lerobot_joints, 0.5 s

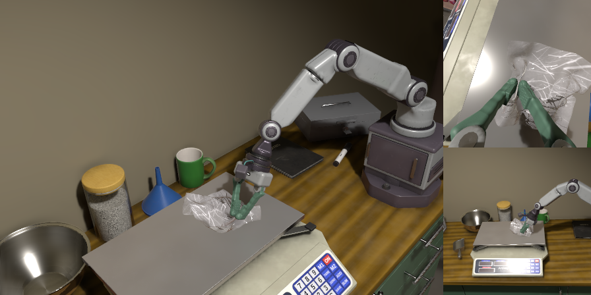R joints 17 55 79 30 19 -44, 593 -148 168, 52 1 -85, 1 -100 0, 2. Camera 1148 411 844, -57 -63 -52, -72 69 -4
{"j1.pos": 17.3, "j2.pos": 54.9, "j3.pos": 78.5, "j4.pos": 30.3, "j5.pos": 18.7, "j6.pos": -44.3, "grip.pos": 2}

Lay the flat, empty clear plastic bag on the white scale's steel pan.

{"j1.pos": 14.5, "j2.pos": 55.3, "j3.pos": 80.2, "j4.pos": 31.8, "j5.pos": 16.3, "j6.pos": -44.8, "grip.pos": 40}
